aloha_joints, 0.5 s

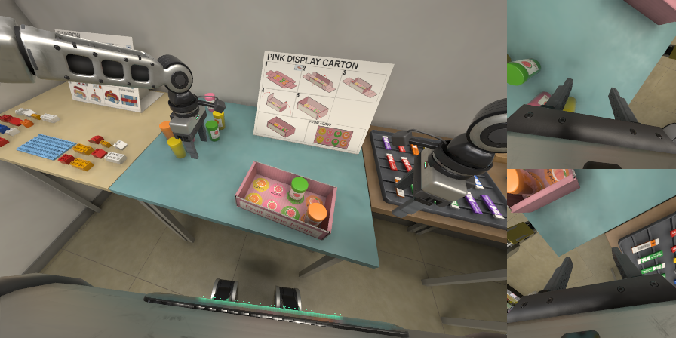R joints 101 78 -109 125 87 -82 -18, 339 -317 128, 0 0 -100, 90 -43 0, 73. L joints 107 40 -123 94 103 -68 -46, 473 214 113, -1 0 -100, -100 7 1, 67. Torso joints 416. Base. Head 6 52. Camera 115 8 481, 61 6 -79, 10 -99 0
[1.863, 0.700, -2.146, 1.646, 1.790, -1.185, -0.809, 0.61, 1.757, 1.369, -1.899, 2.182, 1.516, -1.429, -0.318, 0.66, 0.416, 0.000, 0.000, 0.000, 0.103, 0.909]

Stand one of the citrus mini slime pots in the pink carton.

[1.810, 0.781, -2.147, 1.335, 1.853, -1.233, -0.978, 0.65, 1.756, 1.369, -1.900, 2.181, 1.515, -1.428, -0.318, 0.66, 0.416, 0.000, 0.000, 0.000, 0.104, 0.908]
